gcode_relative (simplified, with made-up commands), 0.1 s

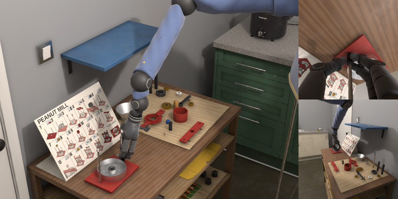R 867 -108 866, 30 8 -95, -24 97 1, 7, tips 0 -16 176, 15 14 177, -15 13 178. Base. Camera 677 1563 2129, 4 -86 -51, -100 -3 -1

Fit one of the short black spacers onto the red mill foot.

G91 G1 X-0.4 Y-0.2 Z10.9 A0.0 B0.0 C0.0 S26.1
M100 (index) 0.0 1.4 -0.1
M100 (middle) 0.0 2.0 0.0
